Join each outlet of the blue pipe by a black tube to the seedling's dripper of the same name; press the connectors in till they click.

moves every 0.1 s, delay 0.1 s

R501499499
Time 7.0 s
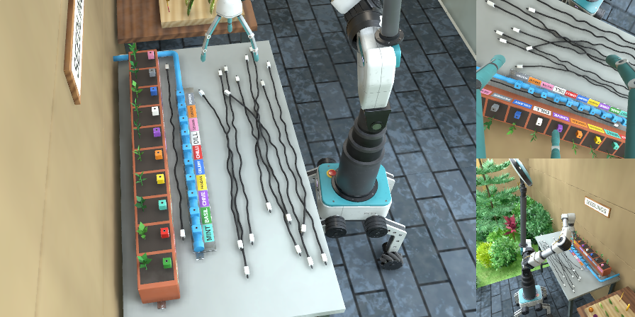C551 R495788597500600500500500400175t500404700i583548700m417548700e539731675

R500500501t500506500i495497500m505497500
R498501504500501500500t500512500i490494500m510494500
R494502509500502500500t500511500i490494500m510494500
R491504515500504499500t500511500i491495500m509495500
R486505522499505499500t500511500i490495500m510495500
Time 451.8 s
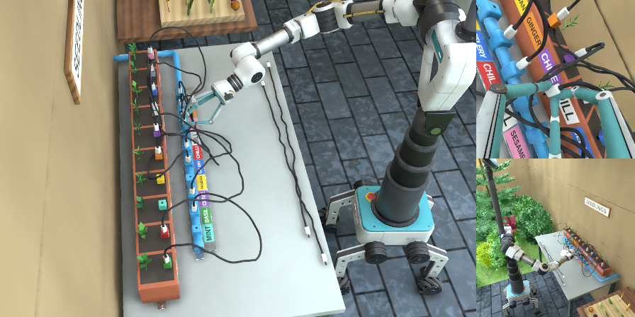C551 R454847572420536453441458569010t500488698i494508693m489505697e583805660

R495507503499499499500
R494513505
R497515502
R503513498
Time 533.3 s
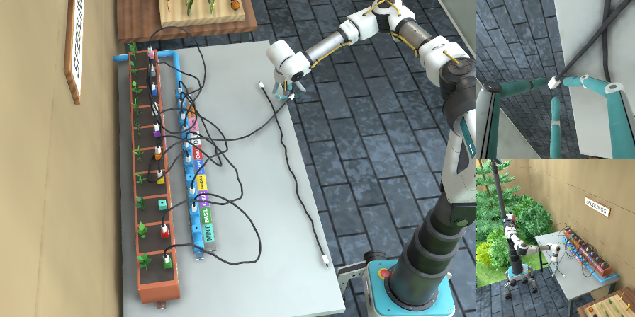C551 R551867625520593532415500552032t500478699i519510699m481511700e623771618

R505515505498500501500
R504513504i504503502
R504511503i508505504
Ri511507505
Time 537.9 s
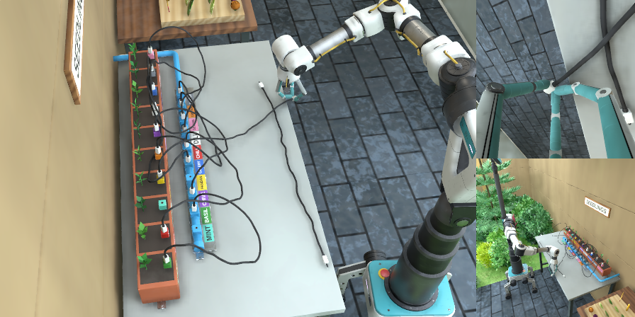C551 R553871625516597520421500561006t500484698i500505695m494503699e629770620

R501467498m529483484
R501480499
R501492499
hold
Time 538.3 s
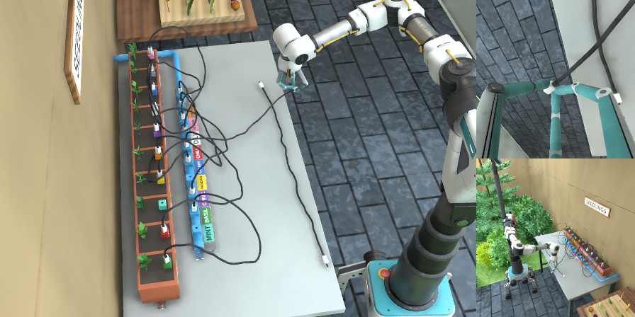C551 R553859625515597520421500561006t500483698i500505695m494504699e631767621

hold
R500499499
R493500501501498499500
R484501504502496499500
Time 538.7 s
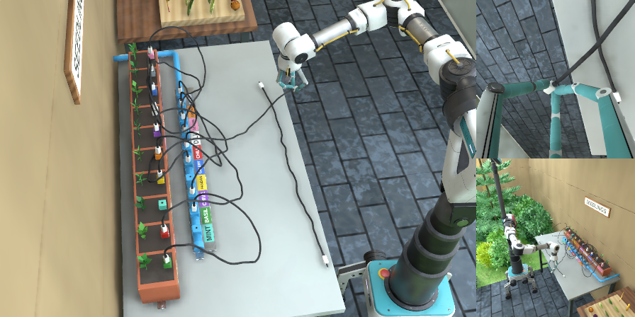C551 R553858625516597520421500561006t500483698i500505695m494504699e631767621

R473501507503493498500e471506491
R467502508504492498500e465507488
R464502509505491498500e463508486
R463503510505491498500e460511483
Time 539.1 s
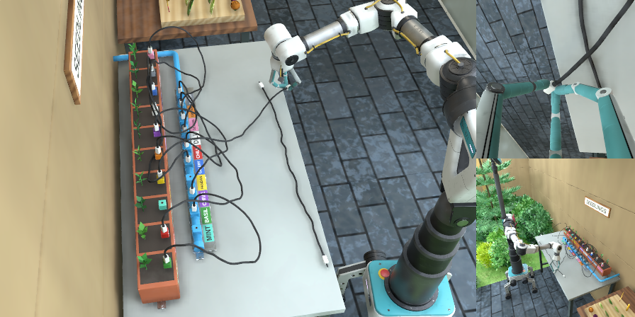C551 R545859627516596523417501556006t500483698i500505695m494504699e623769618

R463503510505491497500e461510481
R463503510505491497500
R463503510505491498500t500525491i478483488m531482482
R463502510505491498500t500523492i480484489m529483484
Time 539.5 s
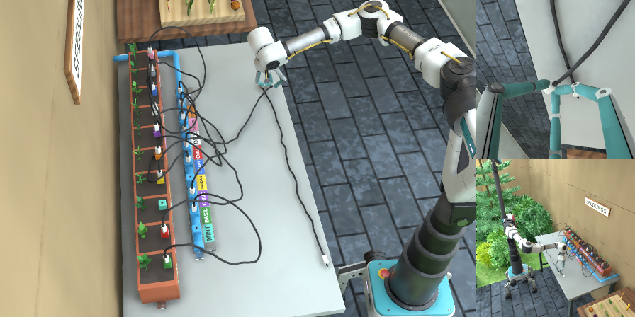C551 R531861632517594530411501546006t500483698i500505695m494504699e609772612

R463502510505491498500
R463502510505491498500t500525491i478483487m531482482
R463503510505491498500
R466503510504491498500t500524492i480484489m530483484
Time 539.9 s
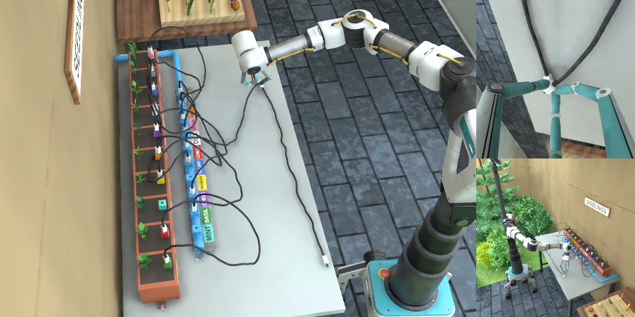C551 R519862636517592536407502538006t500483698i500505695m494504699e596775602

R474507507503493498500t500525491i478483488m531482482
R484510504503495499500t500528489i475481485m535480479
R493513501t500523492i480484489m529483484
R499511500
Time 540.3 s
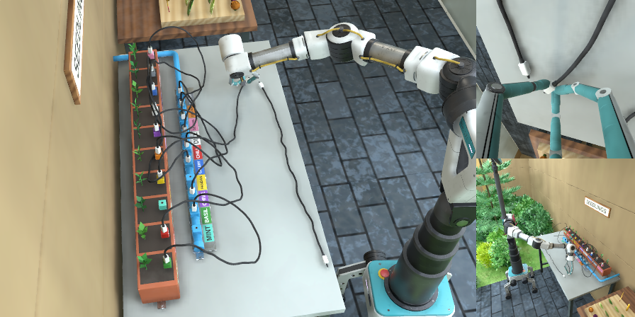C551 R507864639516590541404504529006t500483698i500505695m494504699e585779591

R501507499
hold
hold
hold
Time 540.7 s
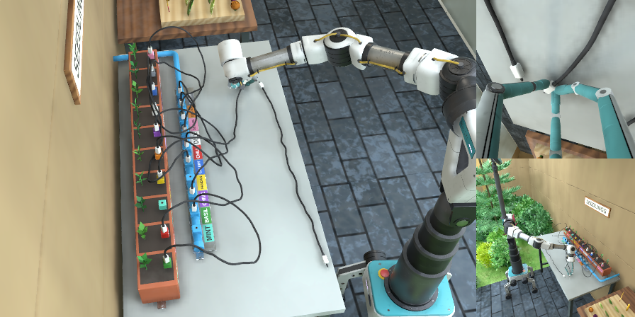C551 R506868640515589543404503528006t500483698i500505695m494504699e583781589

hold
hold
R503498499
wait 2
R503498498
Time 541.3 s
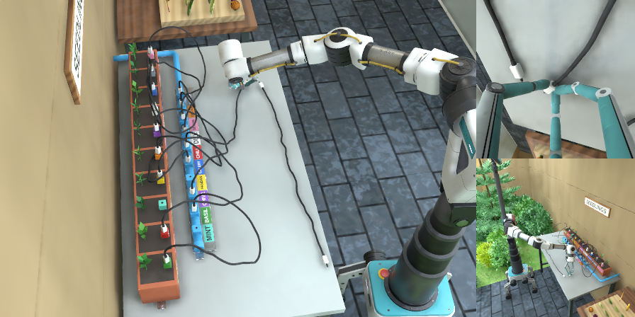C551 R506868640515589543404503527006t500483698i500505695m494504699e584781589

hold
hold
hold
Rt500517495i488488494m522487489
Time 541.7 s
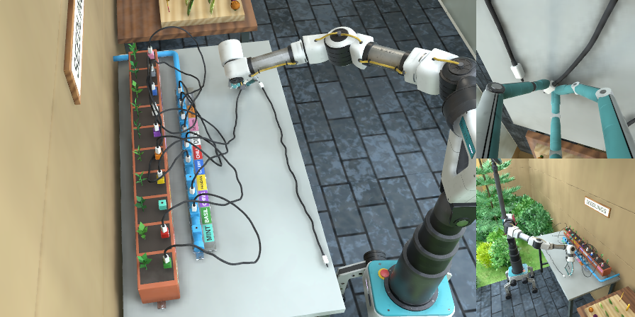C551 R506868640515589543404503528006t500483698i500505695m494504699e584781590

Rt500512497i493492497m516490492
Rt500509498i497494499m512493495
Rt500507498i499496500m509495496
Rt500506499i501497500m507496497
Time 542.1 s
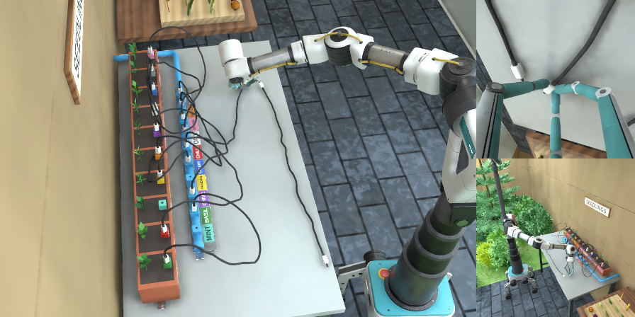C551 R506868640515589543404503528007t500482699i502504696m494504699e584781590

Rt500505499i502498501m505497498
Rt500504499i502498500m504497498
Rm503496498
hold
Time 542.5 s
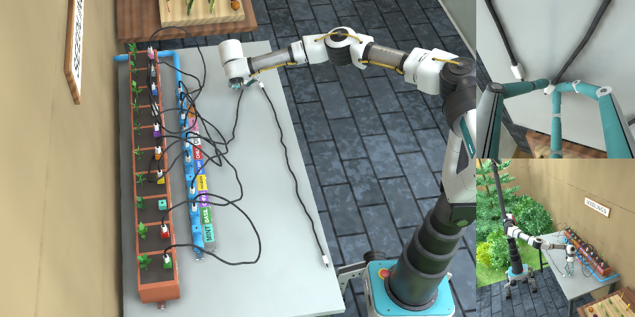C551 R506868640515589543404503528009t500481700i505505698m495505699e584781590

Rt500503499i499499500m501497499
Rt500501500m500499500
Rt500499500i500501500m499500500
Rt500499500i501501500m499501500
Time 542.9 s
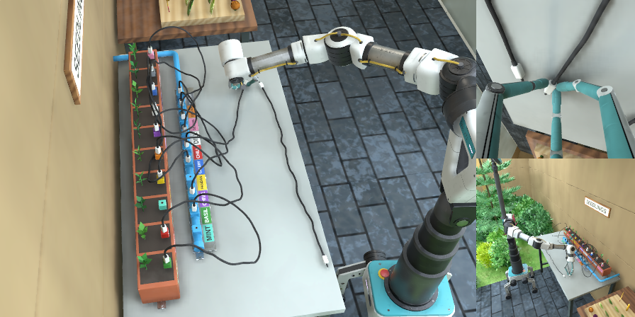C551 R506868640515589543404503528010t500481700i506505698m495505699e584781590

Rt500498500i502501500m498501500
Rt500498500i503501500m498501500
Rt500495500i508504500m492504500
Rt500494500i512506501m487506500
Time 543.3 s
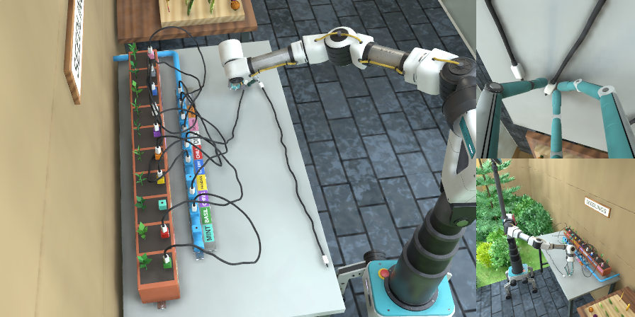C551 R506868640515589543404503528015t500478700i508506698m493506699e584781590

Rt500497499
Rt500501500i506502501m493503501
Rt500503500i505502501
Rt500502500m499500500
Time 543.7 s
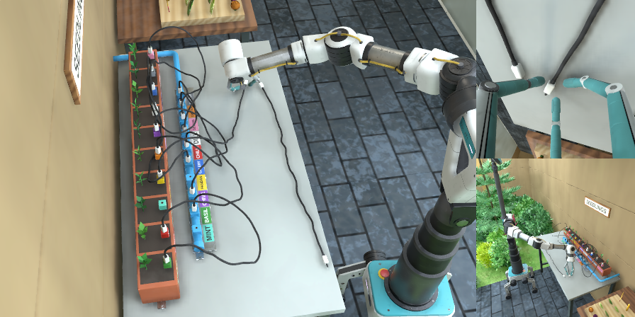C551 R506868640515589543404503528034t500474700i518511699m480512700e584781590

Ri505502502
Ri506502502
hold
Ri507502501
Ri507502502
Ri508503502
R501499499499500500500
R502497500497501501500i508503502
R502495503494502503500i508503502
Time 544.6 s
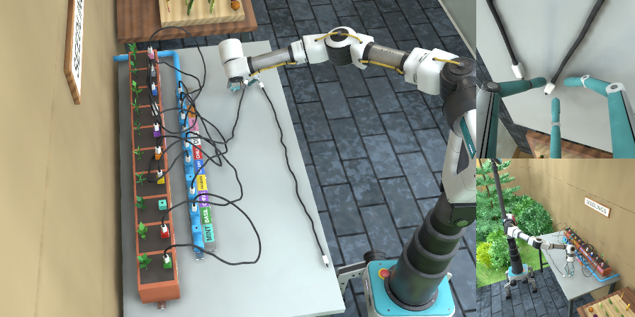C551 R506867640515589543404503528034t500476699i519511699m479512699e584781590

R504491508488504505500
R505489513483505508500i505502501
R505488514482506508500i499500500
R506489512483505508500i495498499
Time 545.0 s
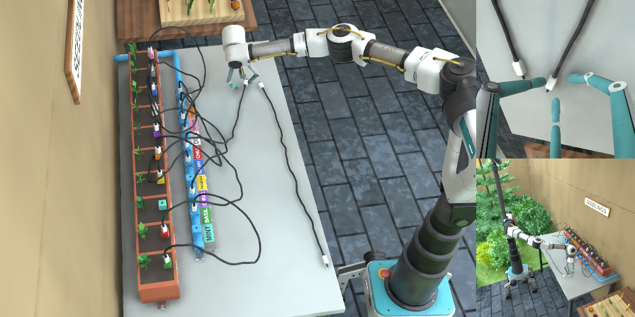C551 R506866642512594531405502531040t500476699i527514701m479512699e585779592

R506491510484505507500t500501500i496499499m501499500e475492474
R506493506488503505500t500504500i493497499m504498500e474493468
R504493501494502503500t500502500i496498499m502499500e478496472
Rt500511497i484491495m514492496
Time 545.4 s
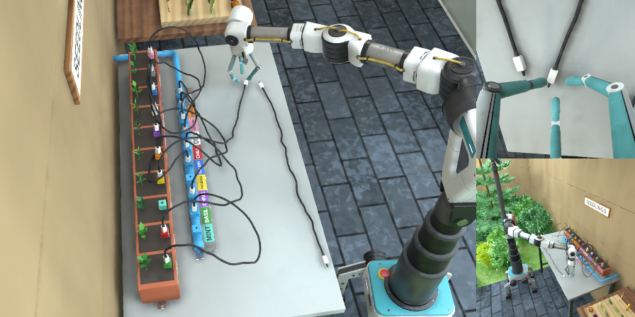C551 R506864646504599509407501537031t500479699i520512700m482511699e580776587

Rt500501500i498499500m501499500
hold
hold
hold
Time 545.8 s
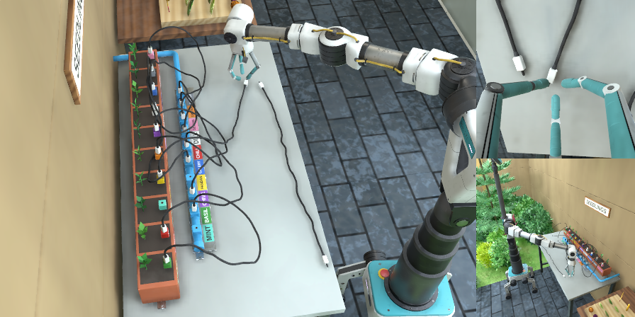C551 R506863646504600509407501537025t500480699i516509699m484509699e577775583

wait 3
Re498502495
hold
R505498495
R505498494 B500499500
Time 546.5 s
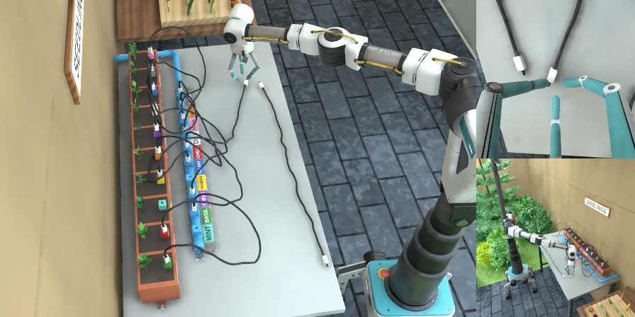C551 R507863646504599509407501537027t500480699i517510699m483510699e576775582

R506498494 B500498500
R505498493 B500497500
R505498493
B501498500
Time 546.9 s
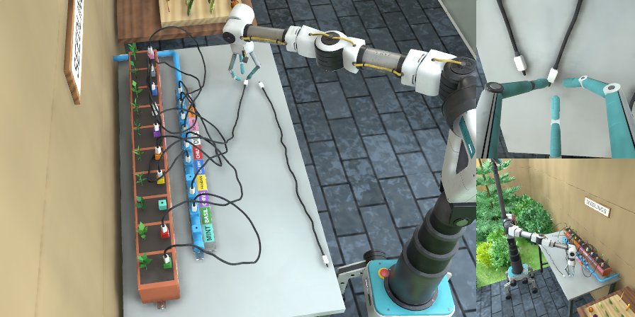C551 R507863646504599509407501537027t500480699i517510699m483510699e574776578

R504498494 B501497500
R504498494
R504499494 B500497500
R504498494
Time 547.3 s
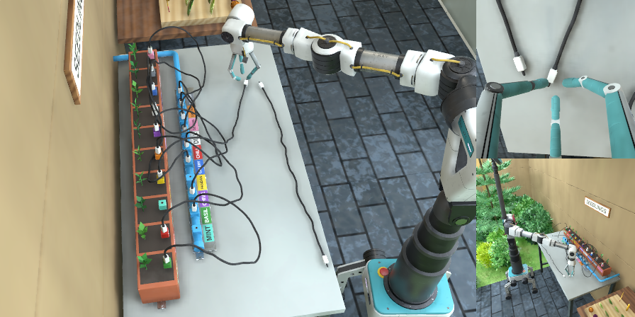C551 R507863646504599509407501537027t500480699i517510699m483510699e571777575

R503497494 B500497500
R503498494
R503498494 B500497500
R504498495
